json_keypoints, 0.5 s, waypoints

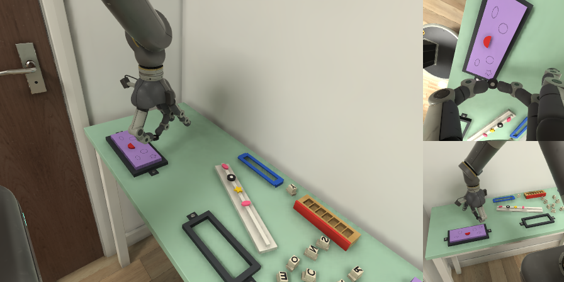R 499 275 84, 0 0 -100, 94 34 -1, 16, tips 0 -22 158, 30 111 168, 0 17 160, -30 115 165. Camera 206 -307 509, 55 62 -56, 78 -62 7
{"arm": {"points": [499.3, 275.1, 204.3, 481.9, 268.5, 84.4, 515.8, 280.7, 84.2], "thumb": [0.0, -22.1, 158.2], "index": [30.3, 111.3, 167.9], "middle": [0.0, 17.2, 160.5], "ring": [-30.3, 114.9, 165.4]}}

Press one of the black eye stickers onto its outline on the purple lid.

{"arm": {"points": [480.6, 371.1, 198.3, 470.3, 367.7, 78.3, 490.2, 374.9, 78.3], "thumb": [0.0, -20.4, 156.9], "index": [30.3, 117.4, 163.2], "middle": [0.0, 14.0, 158.8], "ring": [-30.3, 117.3, 164.0]}}
